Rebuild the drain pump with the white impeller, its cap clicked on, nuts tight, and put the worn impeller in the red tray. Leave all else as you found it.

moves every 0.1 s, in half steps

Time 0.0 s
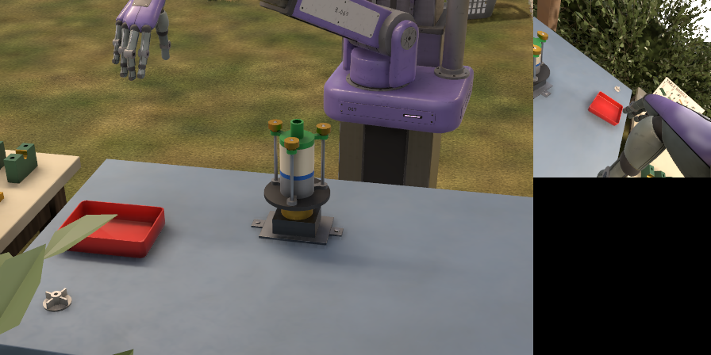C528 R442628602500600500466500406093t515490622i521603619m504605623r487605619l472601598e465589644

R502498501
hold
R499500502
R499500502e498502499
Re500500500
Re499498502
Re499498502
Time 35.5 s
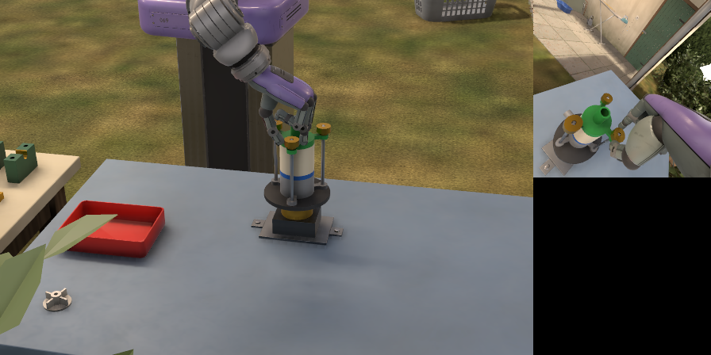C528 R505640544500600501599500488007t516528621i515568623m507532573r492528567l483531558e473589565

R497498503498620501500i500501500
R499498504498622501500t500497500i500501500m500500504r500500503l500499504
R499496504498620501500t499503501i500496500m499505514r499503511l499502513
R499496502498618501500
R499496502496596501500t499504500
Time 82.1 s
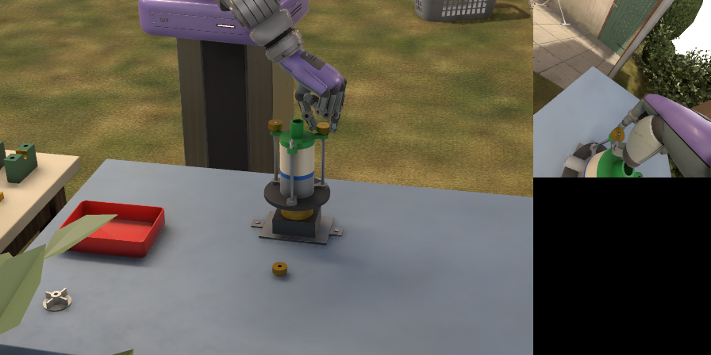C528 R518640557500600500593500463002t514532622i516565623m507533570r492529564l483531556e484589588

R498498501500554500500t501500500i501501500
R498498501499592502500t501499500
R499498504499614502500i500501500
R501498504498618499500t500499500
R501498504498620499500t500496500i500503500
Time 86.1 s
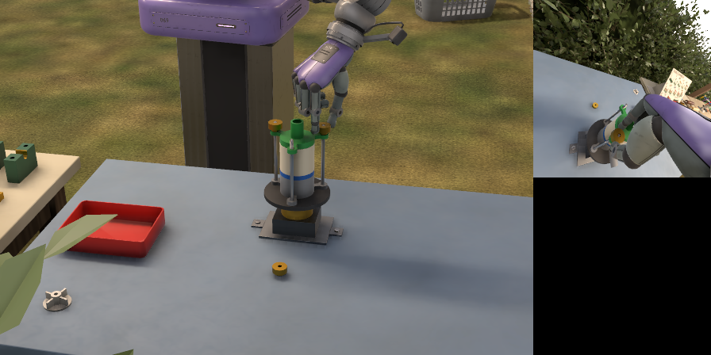C528 R518640557501600499420500440008t514529622i515566623m506536586r492531578l482532570e523589599

R498498501501510502500t502508498i501494499m500500499r500500499l501500500
R498498501502498501500t502515495i502486497m500498496r500499496l501500497
R498498501500490500500t502516495i502487497l502499496
R498498501500478500500i502487497m501498496r500499496
R498498501500442500500t502515495i502487497m501498496r500499496l502500496
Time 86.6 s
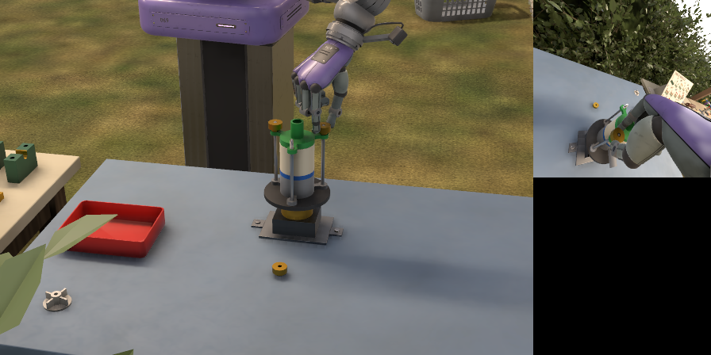C528 R518640557500600500427500432004t515530622i516564622m506534582r492530574l483531566e523589600

R498498501500406500500t502516495i502486497m501498496r500499496l501499496
R498498501500388500500t502517494i502485496m500499496r500499496l501499496
R498498501499382498500t502519493i503482495m500499496r500499496l501499496
R498498501499382498500t501520492i503480494m500499496r500499496
R498496501499382498500m500499496r500499496l501500497
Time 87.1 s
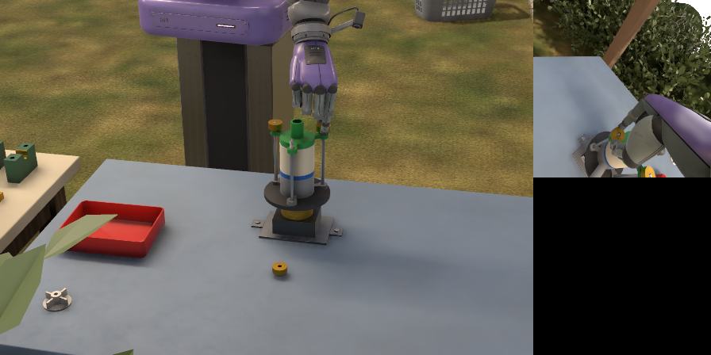C528 R518640557499600501517501401002t515531621i515564622m507532576r492528569l484530560e502589607

R498496501499382498500m500499496r500499496
R498496501499382498500
R498496501501380498500m500500497r500500497l500501499
R498496501501388498500
R498496501501426496500
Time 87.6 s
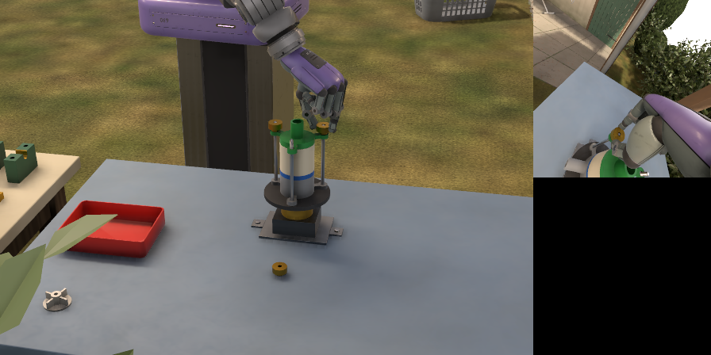C528 R518640557499600499589501454002t514532621i515564622m507532572r492528566l484530557e486589592

R498496501t502518493m500501498r499501498l500501500
hold
hold
R498496501500506500500t501509497i502489498r500500499
R498496501500518500500t501500500i500499500m500499501r500499500
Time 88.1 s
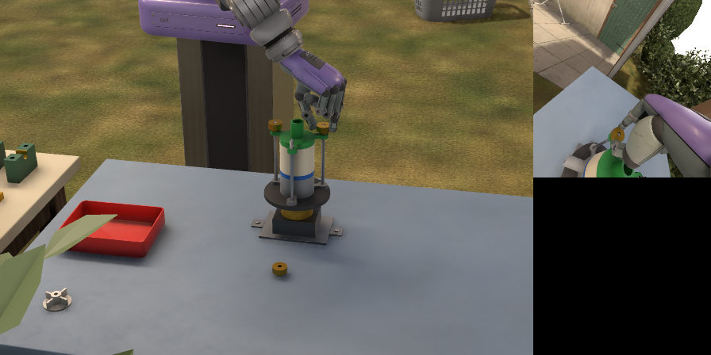C528 R518640557500600500593500463003t515531621i516565623m507533570r492529565l483531557e484589588

R497498503500554500500t500499500i500501500
R497498503502592501500
R499498504500612500500t500499500i500501500
R499498502498618501500
R499498502498620501500t500497500i500502500
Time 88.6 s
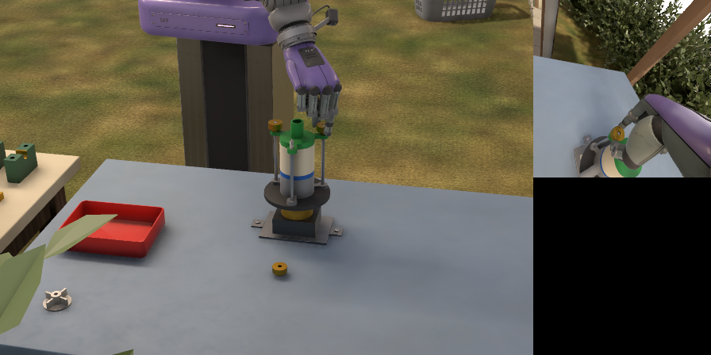C528 R518640557500600501543501410005t514529622i515567623m507532571r492528565l483531557e493589604

R501496502498618501500t500497500i500502500
R500496500498618501500
R500496500499620502500t501502500i500497499m499504516r499504513l499501514
R500498500499618502500t501505500i500496499
R500498500499612504500i500498500
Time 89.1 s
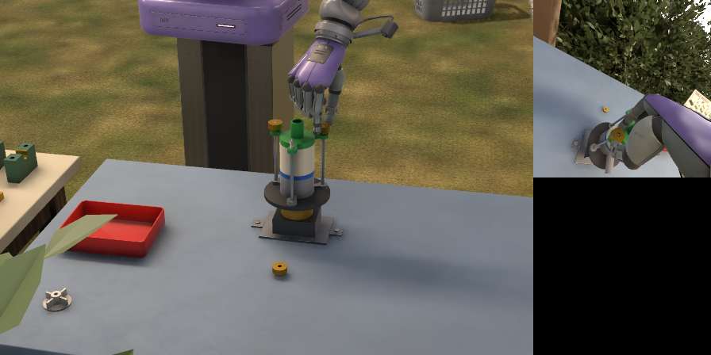C528 R518640557501600500436501423007t515529622i516566622m506535585r491531577l482532569e517589604

R500498500499576504500t500499500i499501500m500502504
R498496499499538502500t501501500i500505501
R498498501t502510497i501496499m500500498r500499497l501500499
R498498501502498501500t503518494i502487497m500498496r500499496l501499496
R498498501502490501500t503523492i503481495m500498496r500499496l502499496
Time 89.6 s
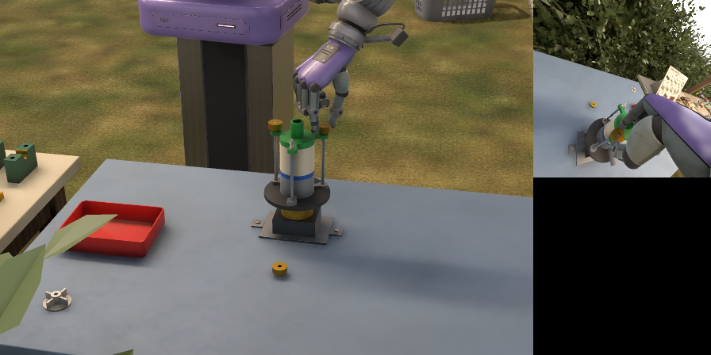C528 R518639557500600500420500440005t514530622i516565622m506535584r491531576l482532568e524589598

R498498501500478500500m500498496r500499496l502499496
R498498499500442500500m500498496r500499496l502500496
R498498499500406500500m500498496r500499496l501499496
R496498501500386500500m500499496r500499496l501499496
R496498501498382499500m500499496r500499496l500499496
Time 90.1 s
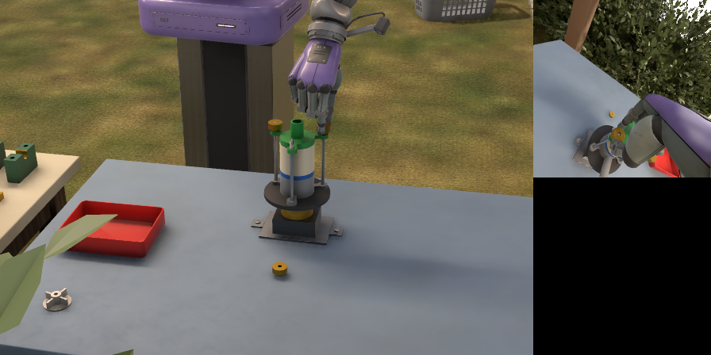C528 R518640557499600501475501403002t516532622i517565622m506533579r491530571l484530561e512589606

R498498501499380498500m500499496r500499496
R498498501499382498500m500499496r500499496
R496496499499380498500t500518493i502483496m500499496r500499496l500501498
R498496499499382498500
R498496499501380496500i502482495m500500497r500500496
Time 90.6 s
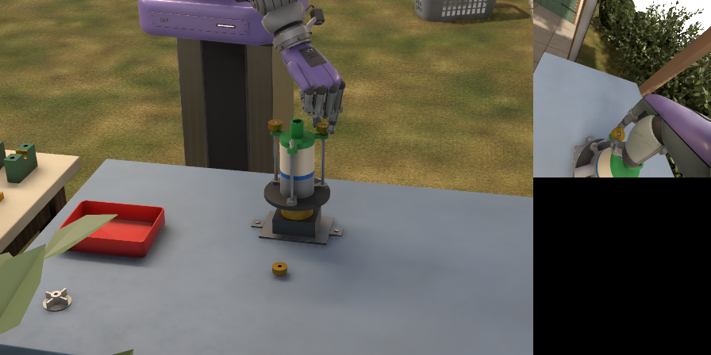C528 R518639558499600500571501429001t516533621i517566623m507531573r492528567l483531557e490589601

R498496499501390496500t500513495i501486496r500500498
R498496499499432496500t500504499i500495499m500500501r500500501
R498496499501488498500t501500500i500501500
R499498502500548500500t500499500
R499498502500592500500i501501500
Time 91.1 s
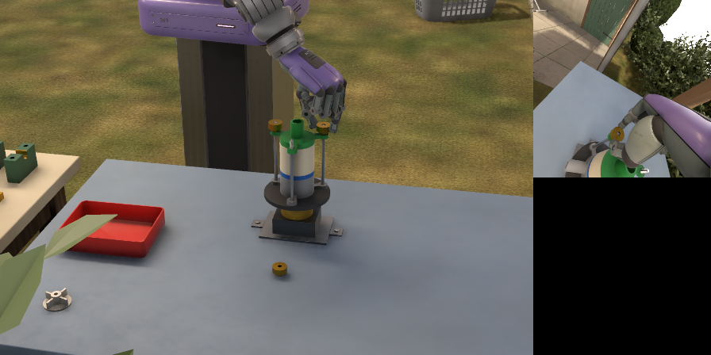C528 R518640557499600500582501443005t516530622i516567623m507531574r492528567l483531557e486589592

R499498504500612500500t500500499i501501500
R499498502500618500500t500499499i500502500
R499498502498618499500
R501496502498618501500t500499500i500501500
R500496500498618501500i500498500
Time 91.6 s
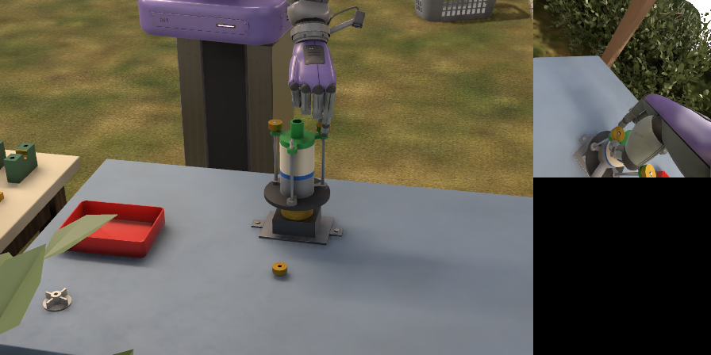C528 R518640558501600501494501400007t516529621i517569623m507531574r492528567l483531557e502589607

R500496500498620501500t499499501i499503500m500505513r500503510l499502514
R498498499499620504500t499503501i499500500
R500498500499612504500i499497500
R500498500499578502500t499500500i500492500
R498498501501538502500t501505498i500499500l500500501
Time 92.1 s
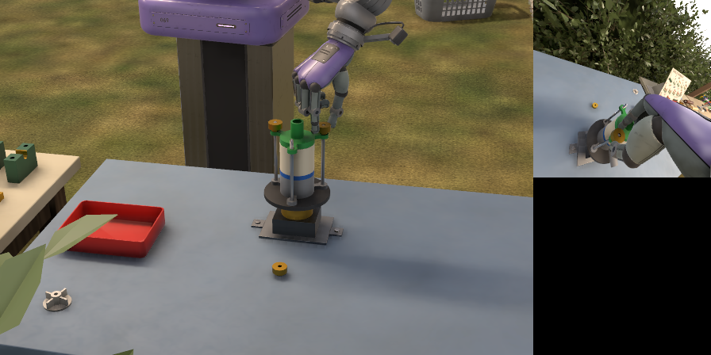C528 R518639557501600499420500440008t514528622i516566623m507536586r492531578l482532570e524589599

R496498501501510502500t502512496i501495499m500499496r500499496l501499497
R498498501502498501500t502519493i501490497m500498496
R498498501500488500500t502520492i502487496m500498496r500499496l502499496
R498496499500476500500i502487496m500498496r500499496l502499496
R496496499500442500500t502520492i502485496m500498496r500499496
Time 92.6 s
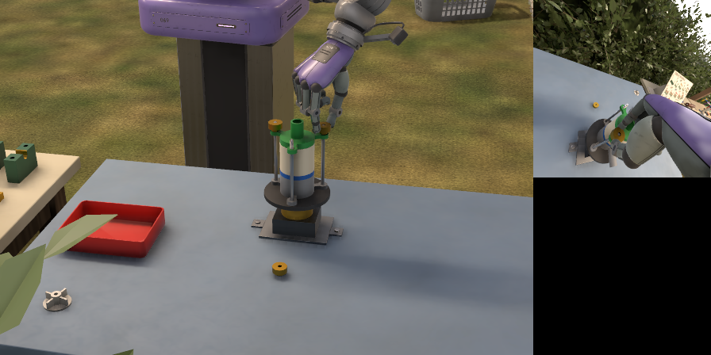C528 R519640557500600500427500432003t515532621i516565622m507534581r492530574l483531565e523589600

R496496499500406500500t502520493m500499496r500499496l501499496
R496496501500386500500m500499496r500499496l501499496
R498496501499380498500m500499496r500499496
R496496499499382498500m500499496r500499496l500500497
R496496499499382498500m500499496r500499496
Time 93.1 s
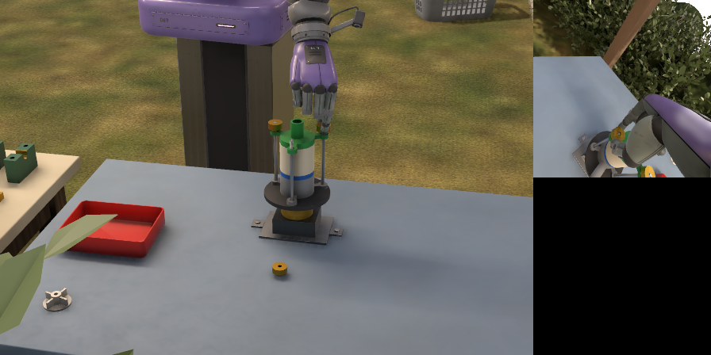C528 R518640558499600501516501401002t515532621i515565622m507532575r492528568l484530559e502589607

R498496499499382498500m500499496r500499496
R498496499499380498500
R498496499499382498500t501518493i503483496m500500497r500500497l500501499
R498496499499388496500
R498496499499426496500
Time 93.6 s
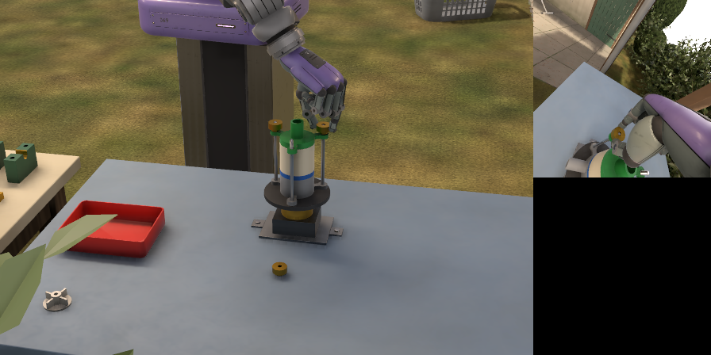C528 R518639557499600500592501460001t515533621i516566623m507532571r492528565l483531557e486589592

R498496499501468496500
R499496502r499501498
hold
hold
R499496502500506500500t501509497i501491498r500500499
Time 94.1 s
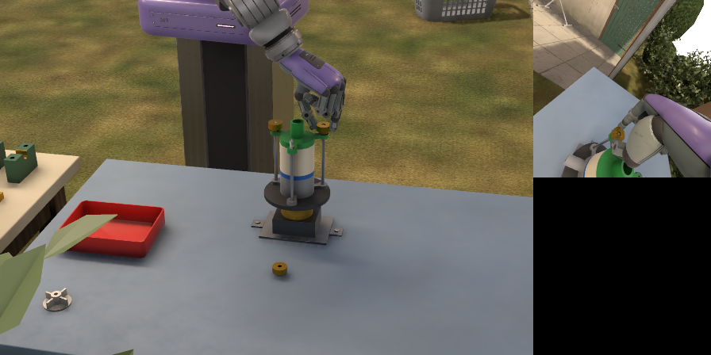C528 R518639557500600500594500465001t515533621i516566623m507532570r492529564l483531557e484589588

R499496502500518500500t501500500i499500500r500499500
R499498502499554502500t500499500i500501500
R498498501499592502500i500501500
R499498504498614499500t500500499i500501500
R499496504498618499500t500499500i500501500
